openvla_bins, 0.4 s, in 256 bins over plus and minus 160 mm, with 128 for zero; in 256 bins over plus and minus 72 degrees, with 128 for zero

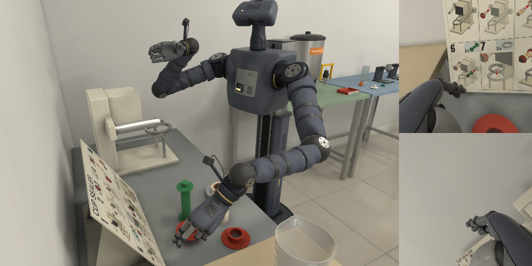R -118 -310 999, 12 40 -91, -99 9 -10, 96, tips 15 -12 123, 21 106 124, 4 106 125, -13 107 122, -28 104 102. L -22 280 781, -32 72 62, 63 -32 70, 96, tips 15 12 123, 23 -106 124, 6 -106 125, -10 -40 66, -22 -39 59. Base. Camera 634, -2 -92 -40

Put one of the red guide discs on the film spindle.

128 128 128 128 128 128 255 128 128 128 128 128 128 128 128 128 128 128 128 128 128 128 126 118 151 129 142 134 255 128 128 128 128 128 128 128 128 128 128 128 128 128 128 128 128 128 128
